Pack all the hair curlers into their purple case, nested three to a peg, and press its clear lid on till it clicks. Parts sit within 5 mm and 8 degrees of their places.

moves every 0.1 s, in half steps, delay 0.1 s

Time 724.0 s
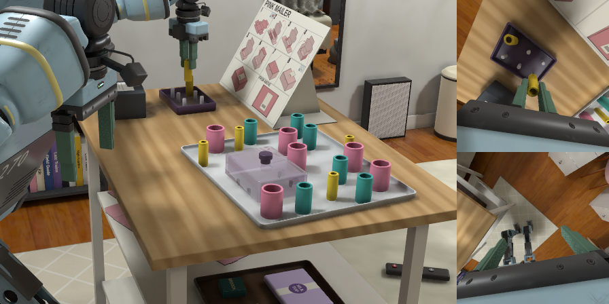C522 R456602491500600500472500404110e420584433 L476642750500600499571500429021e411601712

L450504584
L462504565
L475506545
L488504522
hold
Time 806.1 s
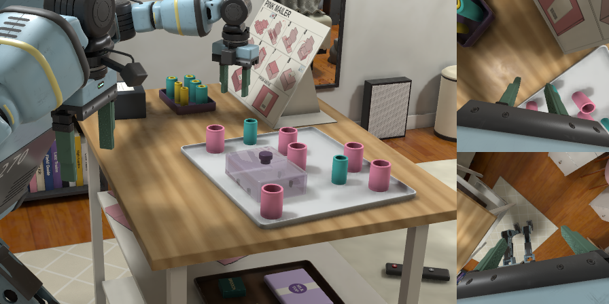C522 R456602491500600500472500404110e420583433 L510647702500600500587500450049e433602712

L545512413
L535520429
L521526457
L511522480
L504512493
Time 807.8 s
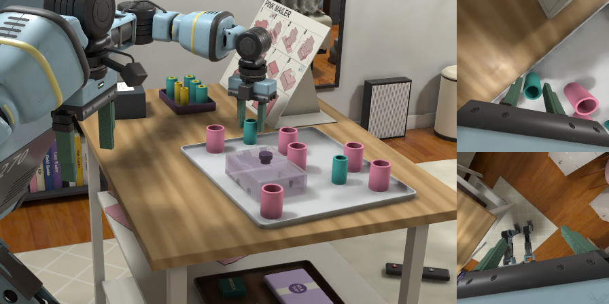C522 R456602491500600500472500404110e420583433 L519663683500600500587500450042e447602708

hold
hold
hold
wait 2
L499478501
L495454506
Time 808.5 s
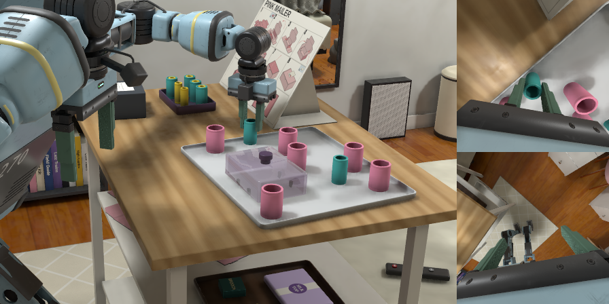C522 R456602491500600500472500404110e420583433 L519663683500600500587500450032e447602708

L485432519
L476422535e476502508
L464432554e462506511
L453450568e451506512
L445468577e441506511
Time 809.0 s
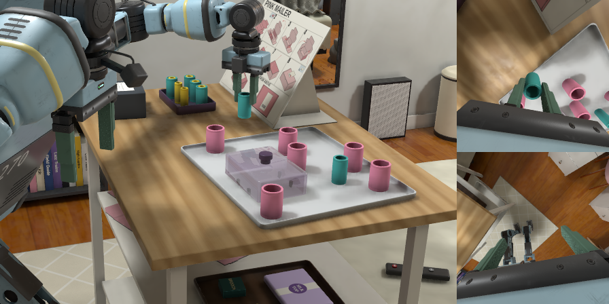C522 R456602490500600500472500404110e420584433 L514646691501600501587500450032e440602710

L442484583
L441494584
L442500583500502503500
L442502583
L444500584500500500500
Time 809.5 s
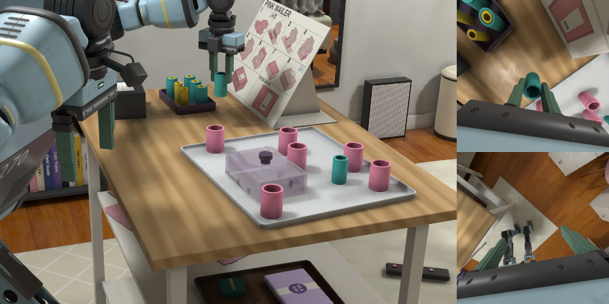C522 R456602491500600500472500404110e420584433 L499641713500600500586500449032e424603712

L444500584e453480498
L442500583e455472496
L442498583
L444500584
L444502582
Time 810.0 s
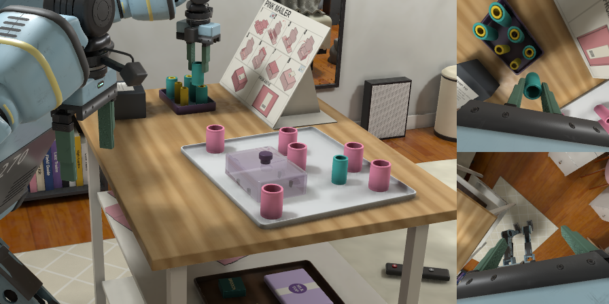C522 R456602490500600500472500404110e419583433 L483641737500600500586500449032e411599712

L445502577
L459504560
L473506541
L485504522
hold
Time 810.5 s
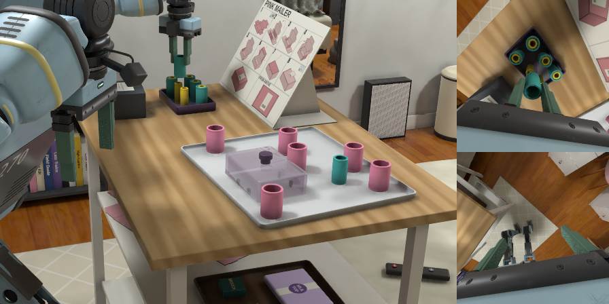C522 R456602491500600500472500404110e419583433 L471642755500600500586500449032e408598711

hold
hold
hold
L497512500
L497522500
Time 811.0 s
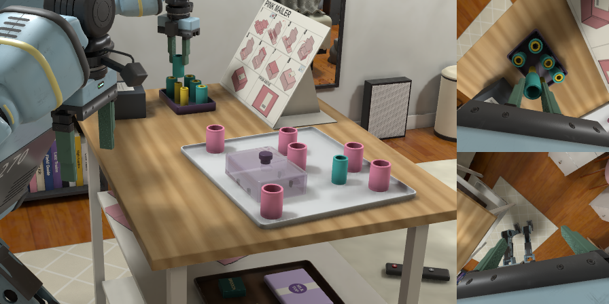C522 R456602491500600500472500404110e419583433 L470642756500600501586500449032e408598711

L499526499e497514500
L500530500
L500538500
L500544500
L500550500
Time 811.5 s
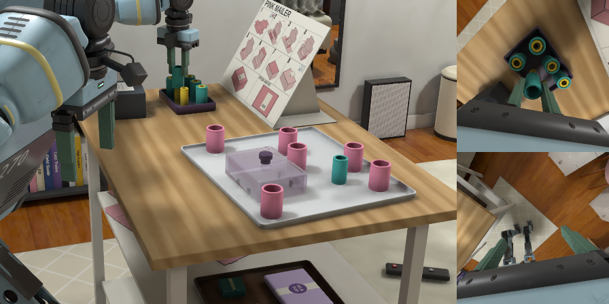C522 R456602491500600500472500404110e420584433 L470651756500600500586500449032e407600711

L500548500
L500538500
L500526500
L500514500
hold
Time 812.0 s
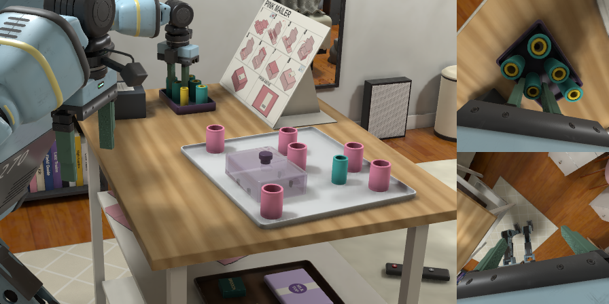C522 R456602491500600500472500404110e420584433 L470661756500600500586500449032e407603711

hold
L501500501500500500513
L501496501
L501476499
L501454496500500500504
L511438483e500490500
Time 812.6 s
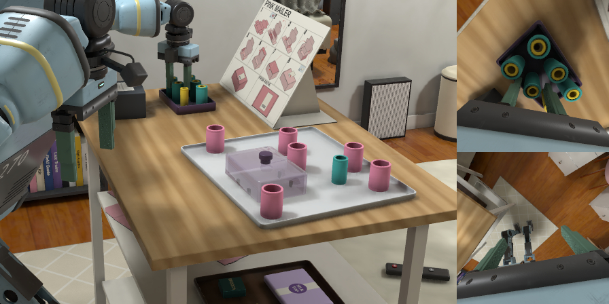C522 R456602491500600500472500404110e420584433 L470659756500600500586500449045e407602711

L527434465e507492501
L546456442e516494504
L561484423e521498503
L566498417e528500505
L565500415e531502504
